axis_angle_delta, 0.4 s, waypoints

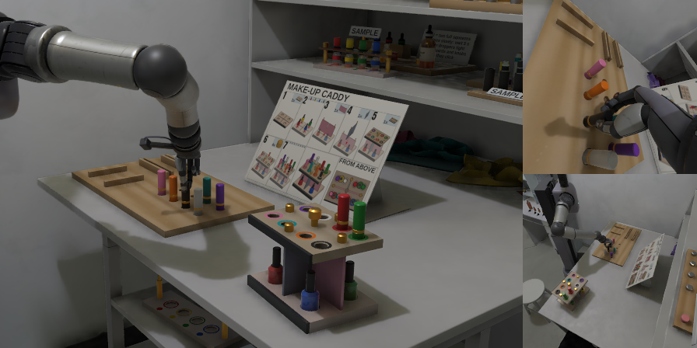R 396 -270 830, 0 0 -100, 90 44 0, 14, tips 13 25 104, 20 51 105, 5 52 105, -8 34 55. Base. Camera -838 -1145 1327, 84 46 -30, 48 -88 2

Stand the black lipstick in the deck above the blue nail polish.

position: -0.2 -0.5 4.3; rotation: 0.07 -0.02 -1.00 0.5; gripper: 0.0; thumb: 0.1 1.5 -0.5; index: -0.1 -0.7 -0.2; middle: -0.1 -0.5 -0.2; ring: 0.0 0.0 -0.4
base: 0.0 0.0 0.0
